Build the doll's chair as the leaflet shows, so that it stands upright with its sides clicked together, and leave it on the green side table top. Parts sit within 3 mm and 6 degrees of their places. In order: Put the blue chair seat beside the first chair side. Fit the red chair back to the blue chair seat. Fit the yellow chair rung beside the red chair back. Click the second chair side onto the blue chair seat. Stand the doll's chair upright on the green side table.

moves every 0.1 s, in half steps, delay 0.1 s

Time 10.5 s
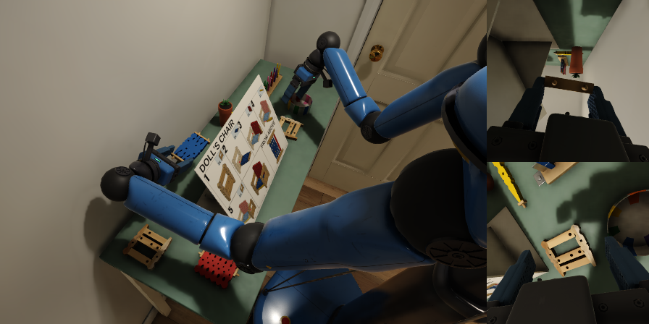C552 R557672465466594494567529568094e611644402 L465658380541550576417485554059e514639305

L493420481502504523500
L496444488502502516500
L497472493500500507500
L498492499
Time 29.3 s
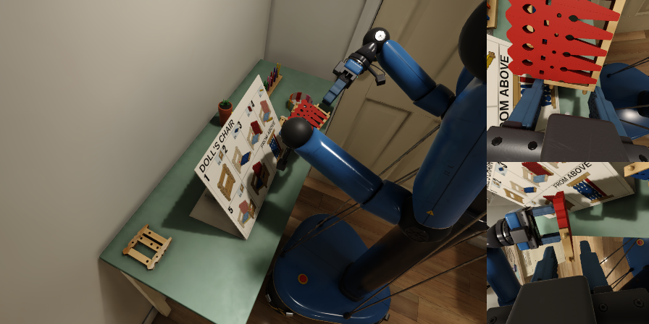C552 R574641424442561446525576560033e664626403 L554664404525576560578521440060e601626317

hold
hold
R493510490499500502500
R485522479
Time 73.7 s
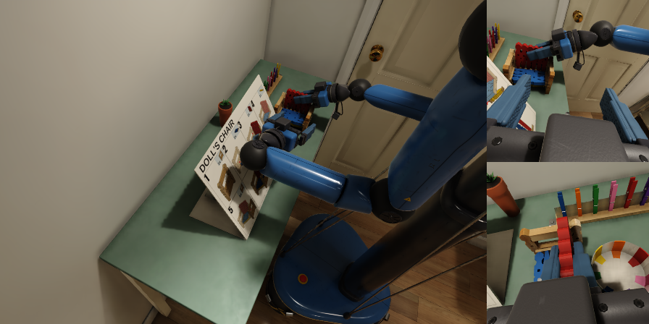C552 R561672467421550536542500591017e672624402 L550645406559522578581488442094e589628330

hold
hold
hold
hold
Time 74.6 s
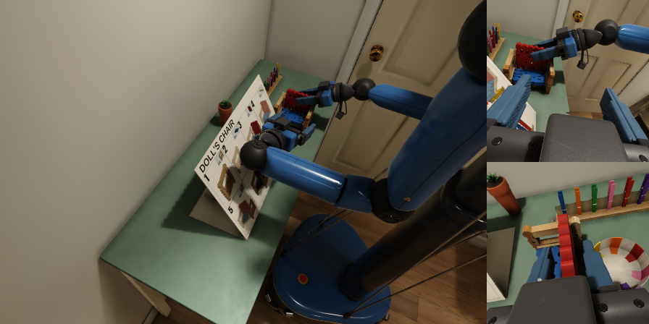C552 R565670466421550536542500591040e675623399 L550645406559522578581488442094e589628330

R535462483
R532450486
R525438489
R519434491
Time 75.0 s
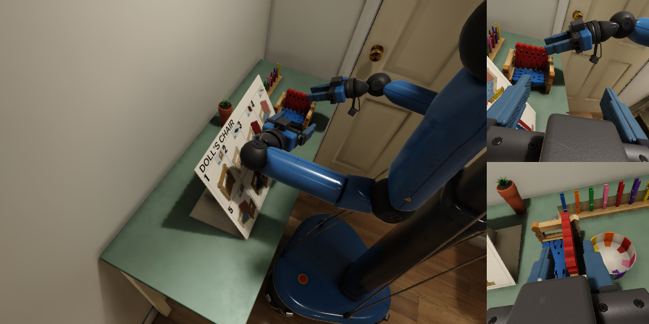C552 R573661462421550536542500591040e681619392 L550645406559522578581488442094e589628330

R512442494
R508460496
R504482498
hold
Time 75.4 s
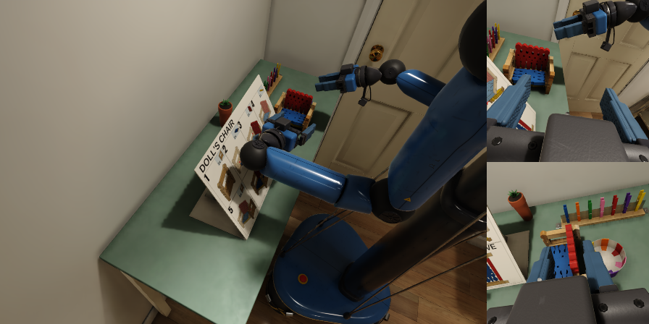C552 R576649461421550536542500591040e684616389 L550645406559522578581488442094e589628330

hold
R500500500
hold
hold
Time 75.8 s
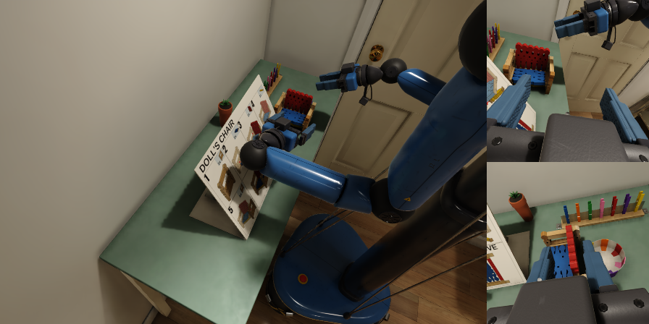C552 R576648461421550536542500591040e684616388 L550645406559522578581488442094e589628330

hold
hold
hold
hold
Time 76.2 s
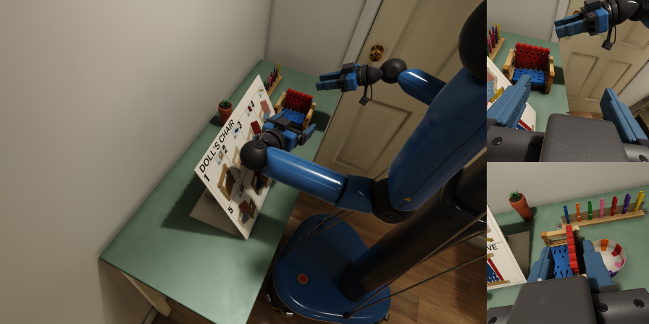C552 R576648461421550536542500591040e684616388 L550645406559522578581488442094e589628330

done
